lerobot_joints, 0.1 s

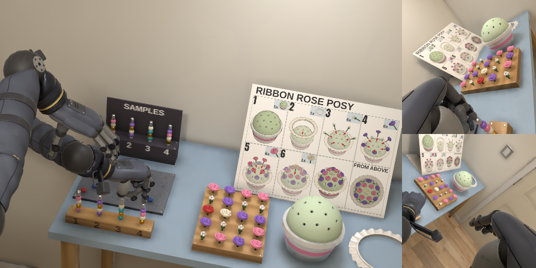R joints 93 42 -71 119 66 -98 72, 502 -128 362, 0 0 -100, 100 0 0, 96, tips 15 -12 123, 21 106 124, 4 106 125, -13 107 122, -28 104 102. L joints 45 7 -58 80 -12 -80 70, 657 31 105, 31 8 -95, -91 -25 -32, 0, tips 21 -44 80, 17 -48 124, 6 -44 75, -10 -40 66, -22 -38 60. Torso joints 719. Camera 459 -1225 1162, 21 81 -56, 98 -17 11
{"right_j1.pos": 93.4, "right_j2.pos": 41.6, "right_j3.pos": -70.9, "right_j4.pos": 119.5, "right_j5.pos": 66.4, "right_j6.pos": -98.0, "right_j7.pos": 72.1, "right_grip.pos": 100, "right_thumb_x.pos": 14.9, "right_thumb_y.pos": -12.0, "right_thumb_z.pos": 123.1, "right_index_x.pos": 21.1, "right_index_y.pos": 105.6, "right_index_z.pos": 124.2, "right_middle_x.pos": 3.9, "right_middle_y.pos": 106.3, "right_middle_z.pos": 125.3, "right_ring_x.pos": -12.6, "right_ring_y.pos": 106.7, "right_ring_z.pos": 121.6, "right_little_x.pos": -28.1, "right_little_y.pos": 104.3, "right_little_z.pos": 102.2, "left_j1.pos": 45.0, "left_j2.pos": 7.0, "left_j3.pos": -57.8, "left_j4.pos": 80.5, "left_j5.pos": -11.5, "left_j6.pos": -80.5, "left_j7.pos": 70.4, "left_grip.pos": 0, "left_thumb_x.pos": 20.7, "left_thumb_y.pos": -44.0, "left_thumb_z.pos": 80.5, "left_index_x.pos": 17.3, "left_index_y.pos": -47.8, "left_index_z.pos": 124.5, "left_middle_x.pos": 6.2, "left_middle_y.pos": -43.6, "left_middle_z.pos": 74.6, "left_ring_x.pos": -10.2, "left_ring_y.pos": -40.1, "left_ring_z.pos": 66.4, "left_little_x.pos": -22.2, "left_little_y.pos": -38.4, "left_little_z.pos": 59.9, "t1.pos": 719.0}

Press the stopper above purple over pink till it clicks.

{"right_j1.pos": 93.4, "right_j2.pos": 41.5, "right_j3.pos": -70.8, "right_j4.pos": 119.5, "right_j5.pos": 66.4, "right_j6.pos": -98.1, "right_j7.pos": 72.1, "right_grip.pos": 100, "right_thumb_x.pos": 14.9, "right_thumb_y.pos": -12.0, "right_thumb_z.pos": 123.1, "right_index_x.pos": 21.1, "right_index_y.pos": 105.6, "right_index_z.pos": 124.3, "right_middle_x.pos": 3.9, "right_middle_y.pos": 106.3, "right_middle_z.pos": 125.3, "right_ring_x.pos": -12.6, "right_ring_y.pos": 106.7, "right_ring_z.pos": 121.6, "right_little_x.pos": -28.1, "right_little_y.pos": 104.3, "right_little_z.pos": 102.2, "left_j1.pos": 45.8, "left_j2.pos": 6.9, "left_j3.pos": -57.1, "left_j4.pos": 81.5, "left_j5.pos": -10.9, "left_j6.pos": -81.9, "left_j7.pos": 69.1, "left_grip.pos": 0, "left_thumb_x.pos": 20.6, "left_thumb_y.pos": -43.6, "left_thumb_z.pos": 80.8, "left_index_x.pos": 17.2, "left_index_y.pos": -46.5, "left_index_z.pos": 123.7, "left_middle_x.pos": 6.2, "left_middle_y.pos": -43.1, "left_middle_z.pos": 73.8, "left_ring_x.pos": -10.4, "left_ring_y.pos": -39.5, "left_ring_z.pos": 67.2, "left_little_x.pos": -22.2, "left_little_y.pos": -38.4, "left_little_z.pos": 59.8, "t1.pos": 719.3}
